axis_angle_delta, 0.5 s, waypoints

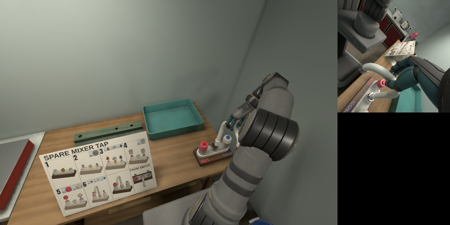R 316 -252 305, 1 1 -100, 2 100 1, 15, tips 14 25 104, 21 53 105, 6 53 105. Base. Camera 18 133 761, 70 -22 -68, -30 -95 0

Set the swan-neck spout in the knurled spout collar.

position: 0.1 0.1 -1.1; rotation: -0.24 -0.80 0.55 1.8; gripper: 0.1; thumb: 0.1 2.0 -0.8; index: -0.2 -1.1 -0.4; middle: -0.1 -1.0 -0.4
base: 0.0 0.0 0.0
